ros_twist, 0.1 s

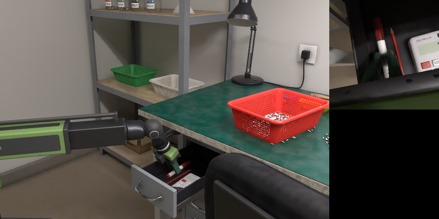R 286 -759 22, 33 -33 -88, -70 -71 0, 16. Camera -849 -755 730, 93 3 -36, 3 -100 -1

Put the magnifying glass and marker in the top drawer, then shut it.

twist: {linear: {x: 0.000, y: 0.000, z: 0.000}, angular: {x: 0.00, y: 0.00, z: 0.00}}
gripper: {position: 0.028}
